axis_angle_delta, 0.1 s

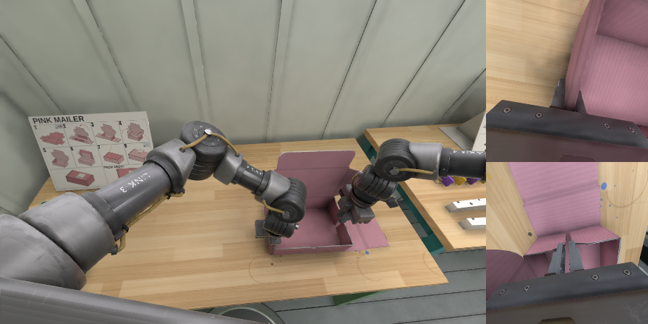R 469 -276 80, 0 5 -100, -98 -20 -1, 9. L 402 -41 21, 20 5 -98, 19 -98 -1, 9. Base. Head 8 49. Camera 125 12 714, 65 9 -76, 14 -99 0

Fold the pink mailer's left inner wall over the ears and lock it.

right position: -0.1 -0.2 -0.9; rotation: -0.21 0.97 -0.09 0.4; gripper: 1.1
left position: 0.1 -0.2 -0.8; rotation: 0.02 -1.00 0.00 2.3; gripper: 0.8
